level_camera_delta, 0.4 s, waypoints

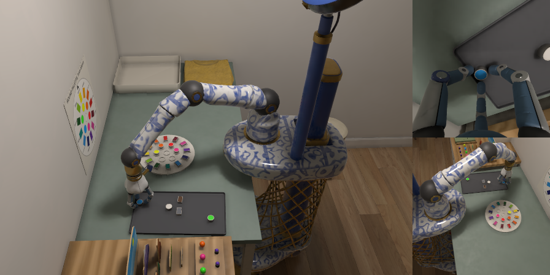R -278 1233 974, 0 100 0, 49 0 -87, 33, tips 0 -25 147, 21 12 147, -22 12 147. Base. Camera 1262, 0 67 74, 100 0 0

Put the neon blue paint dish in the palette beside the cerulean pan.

R500503500500500500475t500507500i492496500m507496500 B500500500
